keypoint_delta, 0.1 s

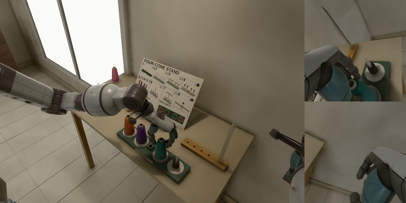R 457 548 344, 0 100 -1, 79 1 61, 20, tips 24 30 133, 25 87 135, 9 54 93. L 52 668 565, -1 100 -4, -100 -1 6, 39, tips 21 -24 153, 34 -83 155, 9 -83 155. Base. Camera 789, 1 61 79, 100 -1 0

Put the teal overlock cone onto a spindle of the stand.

R500499500497501497504501503t500499500i500500500m500500499 L500472501480500501520500499t500508500i499486500m500487500 B500500500
